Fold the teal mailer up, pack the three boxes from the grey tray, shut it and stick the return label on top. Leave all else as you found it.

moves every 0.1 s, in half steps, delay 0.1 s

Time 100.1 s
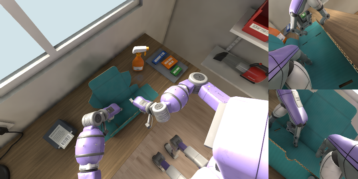C566 R508682298492599507426489566030t514516607i516579607m506543574r490540566e587650325 L473692290499600501431500428067t517510622i516400626m506456574r490460566e467638202

R550472500494476505500t500500499e570484531 Li503499500
R540488508492472506500t501500500 Li503498500
R537496511492470506500t502499500 Lt502499500i503498499
R537498511492470506500 Li503498499
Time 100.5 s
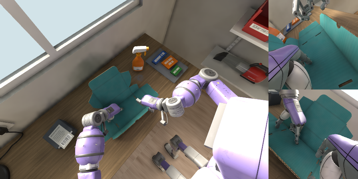C566 R518677298487599501416488553030t515516607i516579607m506543574r490540566e601648331 L473692290499600501431500428067t517509622i516398625m506456574r490460566e467638202

R536498512492470506500 Li503497499
R533498512492472506500
R522500508494482505500 Li503496499
Li503495499
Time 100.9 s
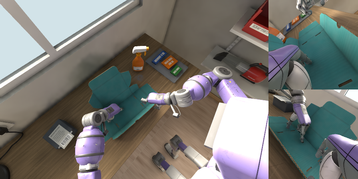C566 R525676300483598492407486535030t516516607i516579607m506543574r490540566e619646333 L473692289499600501431500428067t516509622i516398625m506456574r490460566e467638202

Li503495498
Li503495498
hold
hold
